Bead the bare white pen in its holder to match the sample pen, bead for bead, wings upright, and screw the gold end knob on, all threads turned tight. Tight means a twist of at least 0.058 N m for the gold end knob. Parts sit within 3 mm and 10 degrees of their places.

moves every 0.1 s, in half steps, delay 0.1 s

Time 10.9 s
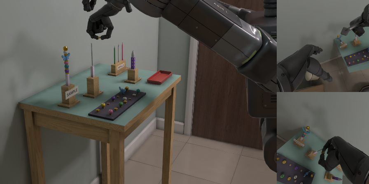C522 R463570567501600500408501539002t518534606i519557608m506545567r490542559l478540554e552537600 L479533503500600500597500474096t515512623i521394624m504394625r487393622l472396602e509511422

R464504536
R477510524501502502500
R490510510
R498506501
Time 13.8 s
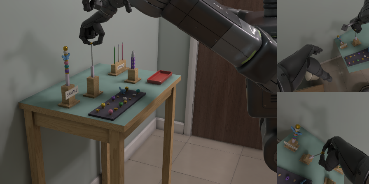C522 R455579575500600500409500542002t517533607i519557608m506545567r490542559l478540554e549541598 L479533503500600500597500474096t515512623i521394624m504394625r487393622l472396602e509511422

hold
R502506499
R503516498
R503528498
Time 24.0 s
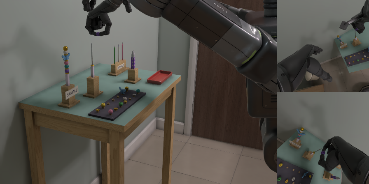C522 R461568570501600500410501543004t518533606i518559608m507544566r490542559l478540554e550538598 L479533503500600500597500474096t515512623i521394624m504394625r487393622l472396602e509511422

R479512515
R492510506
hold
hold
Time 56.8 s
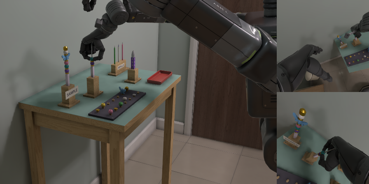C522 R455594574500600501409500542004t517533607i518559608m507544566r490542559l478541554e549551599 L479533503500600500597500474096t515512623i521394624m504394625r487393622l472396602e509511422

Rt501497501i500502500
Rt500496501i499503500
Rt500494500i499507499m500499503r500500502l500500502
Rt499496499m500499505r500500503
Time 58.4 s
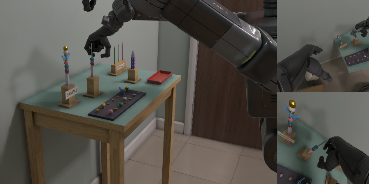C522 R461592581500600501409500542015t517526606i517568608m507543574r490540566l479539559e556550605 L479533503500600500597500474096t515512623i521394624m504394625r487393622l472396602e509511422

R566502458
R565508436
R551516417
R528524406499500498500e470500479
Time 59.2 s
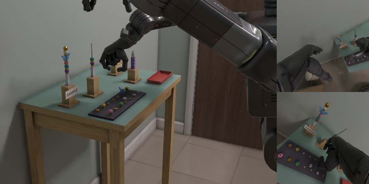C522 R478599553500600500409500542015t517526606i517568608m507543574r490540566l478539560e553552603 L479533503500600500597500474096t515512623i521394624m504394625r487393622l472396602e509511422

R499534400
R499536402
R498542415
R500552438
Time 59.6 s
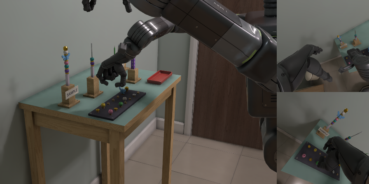C522 R477607532500600500409500542015t517526606i517568608m507543574r490540566l478539560e540555590 L479533503500600500597500474096t515512623i521394624m504394625r487393622l472396602e509511422

R502554462
R502546482
R503534493
R502518499
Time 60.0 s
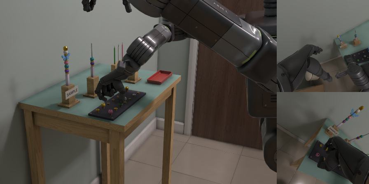C522 R477618522500600500409500542015t517526606i517568608m507543574r490540566l478539560e536561582 L479533503500600500597500474096t515512623i521394624m504394625r487393622l472396602e509511422

R502506499
hold
hold
hold
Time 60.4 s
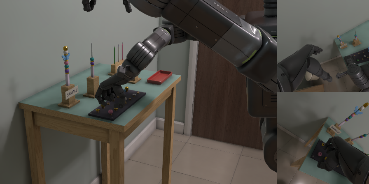C522 R477620522500600500409500542015t517526606i517568608m507543574r490540566l478539560e536563582 L479533503500600500597500474096t515512623i521394624m504394625r487393622l472396602e509511422

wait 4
R503504500
R503512500
R501518502
R500516500
R502514499
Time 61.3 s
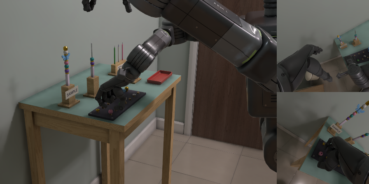C522 R477623522500600500409500542015t517526606i517568608m507543574r490540566l478539560e536564582 L479533503500600500597500474096t515512623i521394624m504394625r487393622l472396602e509511422

R502514499
R503510500
R501504502
hold
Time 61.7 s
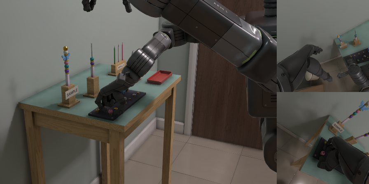C522 R477626522500600500409500542015t517526606i517568608m507543574r490540566l478539560e536566582 L479533503500600500597500474096t515512623i521394624m504394625r487393622l472396602e509511422

hold
R502498499
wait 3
Rt500505500i500495500
hold
hold
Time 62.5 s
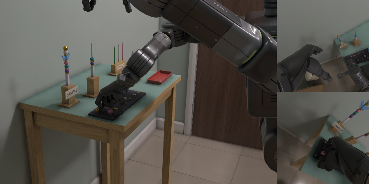C522 R477626522500600500409500542014t517526607i517567608m507543574r490540566l478539560e536566582 L479533503500600500597500474096t515512623i521394624m504394625r487393622l472396602e509511422

Rt500502500i500495500
Rt500501500i500495500
Rt500502500i500495500
Rt500501500i500499500
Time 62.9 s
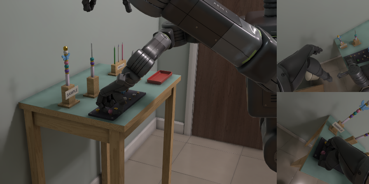C522 R477626522500600500409500542006t517531607i518561608m507543574r490540566l478539560e536566582 L479533503500600500597500474096t515512623i521394624m504394625r487393622l472396602e509511422

Rt500501499i500498499m500500499r500500499l501500499
Rt501501498i501498498m500500497r500500497l501500497
Rt501503498i501496498
Rm500500497r500500497
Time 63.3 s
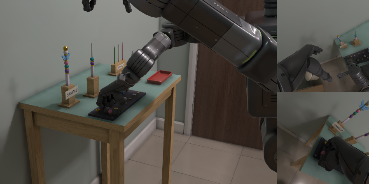C522 R477626522500600500409500542005t518531606i518560608m507543572r490540564l479539558e536566582 L479533503500600500597500474096t515512623i521394624m504394625r487393622l472396602e509511422

Rm500500497r500500497l500500498
Rm500500497l500501498
Rm500500497r500501498
hold
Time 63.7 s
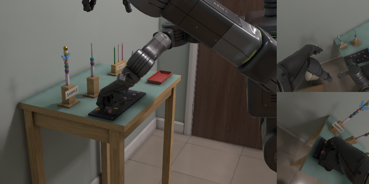C522 R477626522500600500409500542004t518533606i518560608m507544568r491540561l479539555e536566582 L479533503500600500597500474096t515512623i521394624m504394625r487393622l472396602e509511422

Rt499501499m500501498r499501498l500501499
hold
R503496500
R503492500
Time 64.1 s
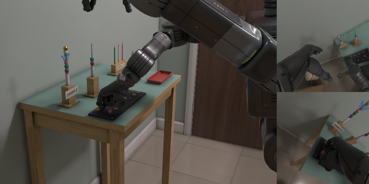C522 R477626522500600500409500542004t518533606i518560608m507544566r490541559l478541554e536566582 L479533503500600500597500474096t515512623i521394624m504394625r487393622l472396602e509511422

R503484500
R500476500
R501464502
R501450504
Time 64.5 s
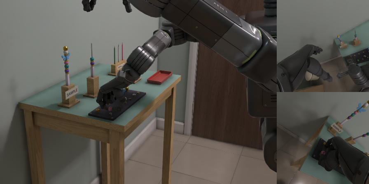C522 R477623522500600500409500542004t518533606i518560608m507544566r490541559l478541554e536564582 L479533503500600500597500474096t515512623i521394624m504394625r487393622l472396602e509511422

R498438514
R493426527
R487418544
R485412558
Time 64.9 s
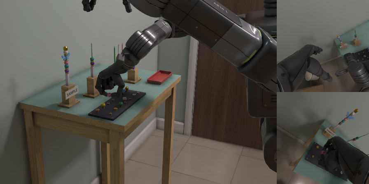C522 R476610526500600500409500542004t518533606i518560608m507544566r490541559l478541554e537558585 L479533503500600500597500474096t515512623i521394624m504394625r487393622l472396602e509511422

R482410564
R482410564
R482412564
R482410564
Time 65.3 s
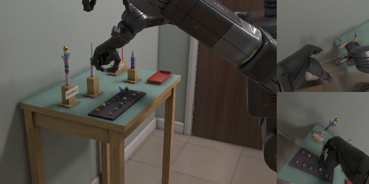C522 R472591540500600500409500542004t518533606i518560608m507544566r490541559l478541554e542548592 L479533503500600500597500474096t515512623i521394624m504394625r487393622l472396602e509511422

R481414566
R479416570
R472430574
R464446580
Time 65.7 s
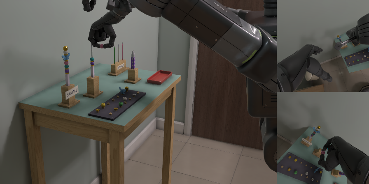C522 R467574554500600500409500541004t518533606i518560608m507544566r490541559l478541554e547541596 L479533503500600500597500474096t515512623i521394624m504394625r487393622l472396602e509511422

R459466581
R460484571
R468498555
R478508538
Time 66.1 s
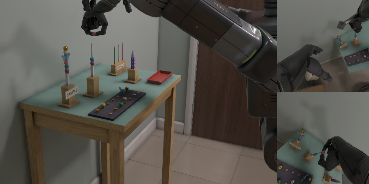C522 R458568570501600500409501542004t518533606i518560608m507544566r490541559l478541554e549539597 L479533503500600500597500474096t515512623i521394624m504394625r487393622l472396602e509511422

R487510524
R495510511
R498504501
hold
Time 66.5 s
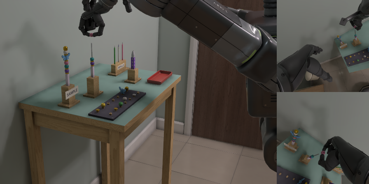C522 R456571575500600500409500542004t518533606i518560608m507544566r490541559l478541554e548540597 L479533503500600500597500474096t515512623i521394624m504394625r487393622l472396602e509511422

hold
hold
R503498498
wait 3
R502500499
R500504497t500501500i501495498l500500499
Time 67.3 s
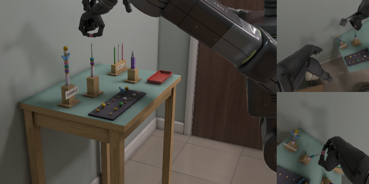C522 R456571575500600500409500542004t518533606i518560608m507544566r490541559l478541554e548540597 L479533503500600500597500474096t515512623i521394624m504394625r487393622l472396602e509511422

R502508496
R502510496
R503510498
R502508499
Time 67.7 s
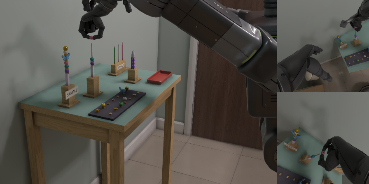C522 R455573574500600500409500542005t518532607i519559608m507544566r490541559l478541553e548541597 L479533503500600500597500474096t515512623i521394624m504394625r487393622l472396602e509511422

R502508499
R502508499
R502508499
R502504499
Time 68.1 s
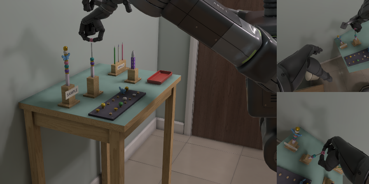C522 R455575574500600500409500542005t518532607i519559608m507544566r490541559l478541553e548542598 L479533503500600500597500474096t515512623i521394624m504394625r487393622l472396602e509511422

R502502499
R503502498
R503504498
R502502499
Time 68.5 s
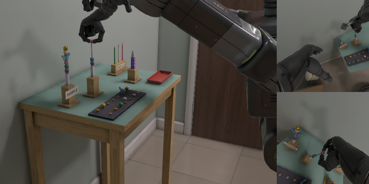C522 R456576574500600500409500542005t518532607i519559608m507544566r490541559l478541553e549543598 L479533503500600500597500474096t515512623i521394624m504394625r487393622l472396602e509511422

R502502499
R502502499
hold
hold
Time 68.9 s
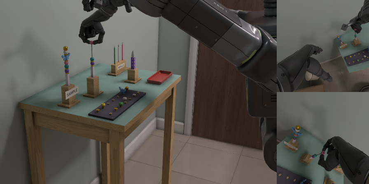C522 R455577574500600500409500542005t518532607i519559608m507544566r490541559l478541553e549543598 L479533503500600500597500474096t515512623i521394624m504394625r487393622l472396602e509511422

hold
R502508499
R502518499
R503532498
R502540499
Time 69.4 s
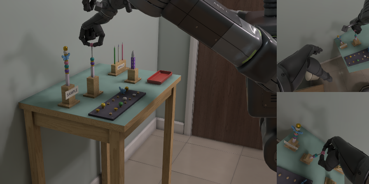C522 R455580574500600500409500542004t518532607i519559608m507544566r490541559l478541553e549544598 L479533503500600500597500474096t515512623i521394624m504394625r487393622l472396602e509511422

R502544499
R500536497
R502524496498500501500
R503514498
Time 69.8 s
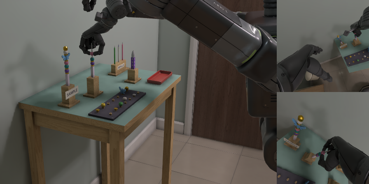C522 R455589574500600500409500542004t518532607i519559608m507544566r490541559l478541553e549548599 L479533503500600500597500474096t515512623i521394624m504394625r487393622l472396602e509511422

hold
R502500499
hold
hold
hold
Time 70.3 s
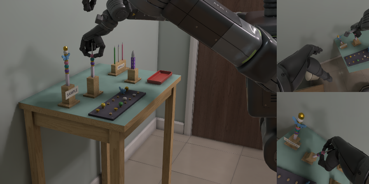C522 R456591574500600499409500542004t518532607i519559608m507544566r490541559l478541553e549550600 L479533503500600500597500474096t515512623i521394624m504394625r487393622l472396602e509511422

Rt500501499i500498499
Rt500500501i500499500
Rt500499500i500501500
Rt500498500i500502500
Rt500497499i500502499
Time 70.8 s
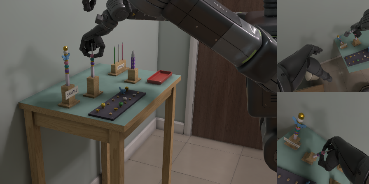C522 R456591574500600499409500542006t518531607i519560608m507544566r490541559l478541553e549549600 L479533503500600500597500474096t515512623i521394624m504394625r487393622l472396602e509511422

Rt500497500i500503500
Rt499495500i499507500m500499503r500500502l500500502
Rt499497500i499506500m500499505
Rm500500506
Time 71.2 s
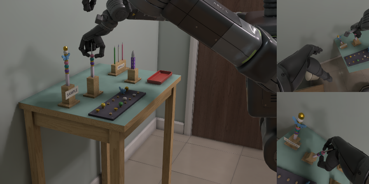C522 R456591574500600499409500542013t518527607i518565608m507544568r490541560l478540554e549550600 L479533503500600500597500474096t515512623i521394624m504394625r487393622l472396602e509511422

Rm500500505r500500502l500500502
hold
Rr500500502
R503496505r500500502l501500502
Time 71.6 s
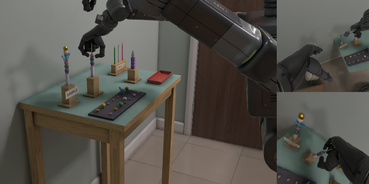C522 R456591574500600499409500542015t517526607i518568608m507544573r490541562l478540556e549550600 L479533503500600500597500474096t515512623i521394624m504394625r487393622l472396602e509511422

R508494514r500500502
R516492526r500500502
R522490534m500500501r500500502
R529490526l500499501
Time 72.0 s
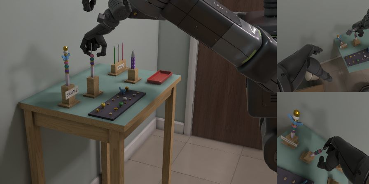C522 R457590578500600499409500542015t517526607i518568608m507544574r490541564l478540558e551549601 L479533503500600500597500474096t515512623i521394624m504394625r487393622l472396602e509511422

R538492512r500499501
R550496491r500499501
R559496475
R561502458l501500501
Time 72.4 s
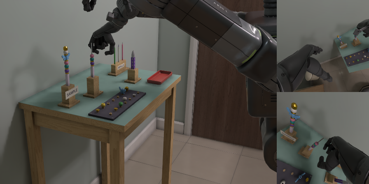C522 R466589580499600499409500542015t517526607i518568608m507544574r490540566l478539559e558549607 L479533503500600500597500474096t515512623i521394624m504394625r487393622l472396602e509511422

R558512436
R539524420500496497500
R509532410500490497500
R485538407500486500500
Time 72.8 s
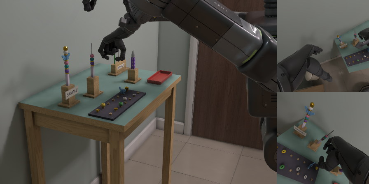C522 R476593566500600500408500540015t517526607i518568608m507544574r490540566l479539560e560550608 L479533503500600500597500474096t515512623i521394624m504394625r487393622l472396602e509511422

R475542407500484500500
R475540410500484500500
R475538410500484500500
R478540410500484500500
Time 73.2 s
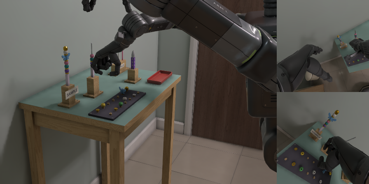C522 R471602547500600500404500529015t517526607i518568608m507544574r490540566l479539560e550554600 L479533503500600500597500474096t515512623i521394624m504394625r487393622l472396602e509511422

R477546413500484500500
R479552426498484501500
R486558446498486501500
R492556469501492502500
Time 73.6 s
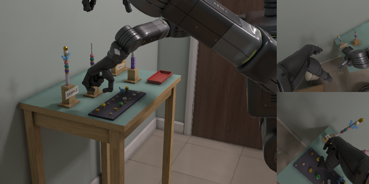C522 R466612531500600500402501518015t517526607i518568608m507544574r490540566l479539560e540559589 L479533503500600500597500474096t515512623i521394624m504394625r487393622l472396602e509511422

R497544485501496502500
R501532494
R502518499
R502508499
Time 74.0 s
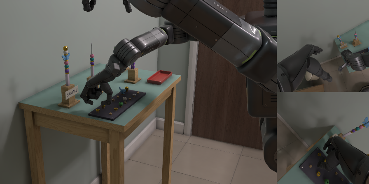C522 R465621528500600500401500515015t517526607i518568608m507544574r490540566l479539560e539564586 L479533503500600500597500474096t515512623i521394624m504394625r487393622l472396602e509511422

hold
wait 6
R503500500t500502499i500498499m500500499
R503504500t500504499i500497499m500500497r500500497l500500498
R503506500t500502500i500499500m499500500r500500499l500500499
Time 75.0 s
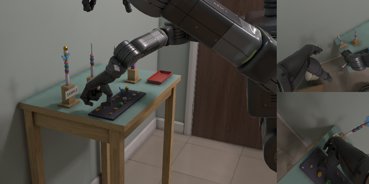C522 R465622527500600500401500515014t517526607i518567607m507544574r490540566l479539560e539565586 L479533503500600500597500474096t515512623i521394624m504394625r487393622l472396602e509511422

R503508500t500500501r500500501l500499500
R502508499t500499500m500500502r500500502l500500501
R502508499t500499500
R502508499
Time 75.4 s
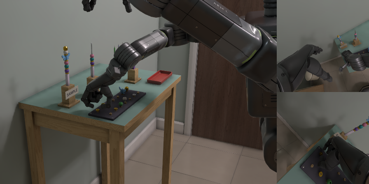C522 R465624528500600500401500515012t517528607i518566607m506543574r490540566l478539559e539566586 L479533503500600500597500474096t515512623i521394624m504394625r487393622l472396602e509511422

R503508500
R503508500
R500508500
R500506500
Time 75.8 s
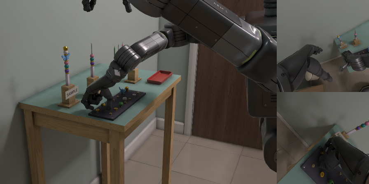C522 R465626528500600500401500515013t517527606i518566607m506543574r490540566l478539559e539567586 L479533503500600500597500474096t515512623i521394624m504394625r487393622l472396602e509511422

R502504499
hold
R503500500
R503500500
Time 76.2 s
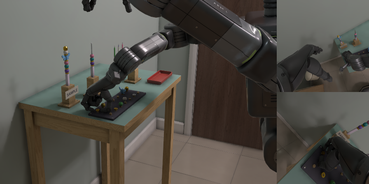C522 R465628528500600500401500515013t517527606i518566607m506543574r490540566l478539559e539568585 L479533503500600500597500474096t515512623i521394624m504394625r487393622l472396602e509511422

hold
hold
R502498499
hold
Ri499500501
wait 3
Rt500505500i500495500
hold
hold
Ri500495500
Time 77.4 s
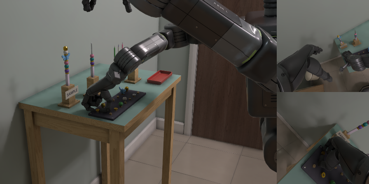C522 R465628527500600500401500515008t517531607i518563608m507543574r490540566l478539559e539568585 L479533503500600500597500474096t515512623i521394624m504394625r487393622l472396602e509511422

Rt500501500i500495500
Rt500502500
Rt500503500i500495500
Rt500500499i500499499r500500499
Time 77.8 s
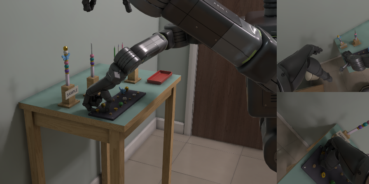C522 R465628527500600500401500515003t517533607i518558608m507543574r490540566l478539559e539568585 L479533503500600500597500474096t515512623i521394624m504394625r487393622l472396602e509511422

Rt501501498i501498498m500500497r500500497l501500498
hold
Rt501503499i501497499m500500497r500500497l501500497
Ri500497500m500500497r500500497
Rm500500497l500500498
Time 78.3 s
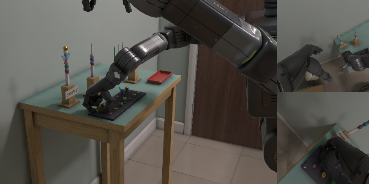C522 R465628528500600500401500515002t518533606i519558607m507544572r490540563l479539557e539568585 L479533503500600500597500474096t515512623i521394624m504394625r487393622l472396602e509511422

Rm500500497r500501497l500500498
Rm500500497l500501498
hold
hold
R501494502
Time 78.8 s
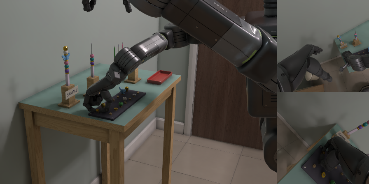C522 R465628527500600500401500515002t518534606i519557608m507544567r490541560l479540554e539568585 L479533503500600500597500474096t515512623i521394624m504394625r487393622l472396602e509511422

R501490502
R502480499
R502472499
R501458502
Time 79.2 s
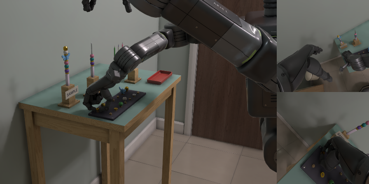C522 R465626528500600500401500515002t518534606i518557608m507544567r490541560l479540554e539567586 L479533503500600500597500474096t515512623i521394624m504394625r487393622l472396602e509511422

R502446506
R503432518500504500500
R504424529500508500500
R505416541500510500500
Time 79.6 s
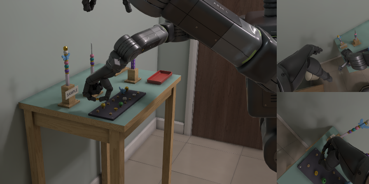C522 R465616529500600500401500516002t518534606i518557608m507544567r490541560l479540554e539562587 L479533503500600500597500474096t515512623i521394624m504394625r487393622l472396602e509511422

R505408551500512500500
R505408555500512500500
R505408555500512500500
R505410555500512500500
